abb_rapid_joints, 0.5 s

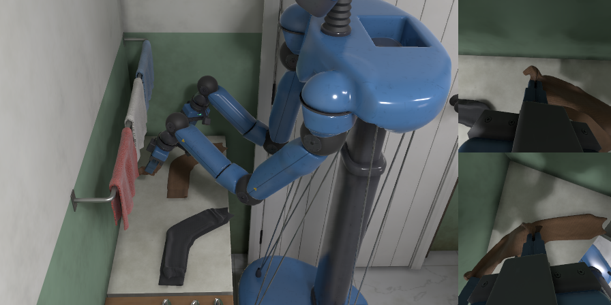R joints 21 1 130 3 -109 38, 449 -348 924, 37 -9 -93, -79 -55 -26, 4. L joints -40 28 90 -14 -93 27, 568 -119 925, 46 -7 -88, -15 -99 0, 3. Torso joints 649. Base. Camera 364 1187 2014, -4 -79 -62, -100 4 2
T_ROB_R: MoveAbsJ [21.3,0.9,129.9,3.0,-108.6,37.7], vmax, fine, tool0;
T_ROB_R: g_MoveTo 3.9;
T_ROB_L: MoveAbsJ [-39.6,27.6,89.9,-14.0,-92.9,27.1], vmax, fine, tool0;
T_ROB_L: g_MoveTo 3.5;
Set_torso [648.9];
Set_base [0.0,0.0,0.0];

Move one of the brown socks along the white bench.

T_ROB_R: MoveAbsJ [31.0,4.4,124.7,4.1,-106.7,28.2], vmax, fine, tool0;
T_ROB_R: g_MoveTo 1.4;
T_ROB_L: MoveAbsJ [-45.1,34.9,76.6,-15.1,-88.2,32.2], vmax, fine, tool0;
T_ROB_L: g_MoveTo 1.2;
Set_base [0.1,-0.1,0.0];
